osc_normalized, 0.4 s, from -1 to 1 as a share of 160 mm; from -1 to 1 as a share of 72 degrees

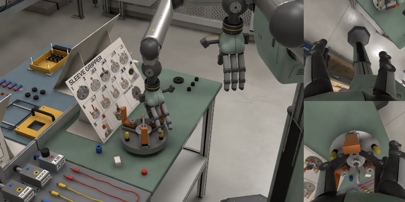R 514 -96 101, -3 3 -100, -38 92 4, 23, tips 0 -21 144, 23 88 140, 0 20 146, -23 83 142. L 311 130 439, 0 0 -100, 0 -100 0, 126, tips 0 76 145, 23 -74 147, 0 -74 147, -23 -74 147. Base. Camera 697 1176 1119, -11 -80 -59, -99 14 -1

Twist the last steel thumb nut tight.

[0.004, -0.006, 0.001, 0.003, 0.001, 0.552, 0.55, 0.000, -0.020, 0.001, 0.000, 0.093, -0.068, 0.000, 0.019, 0.005, 0.000, 0.124, -0.080, 0.000, 0.000, 0.000, 0.000, 0.000, 0.000, -1.00, 0.000, 0.000, 0.000, 0.000, 0.000, 0.000, 0.000, 0.000, 0.000, 0.000, 0.000, 0.000, 0.000, 0.000, 0.000]
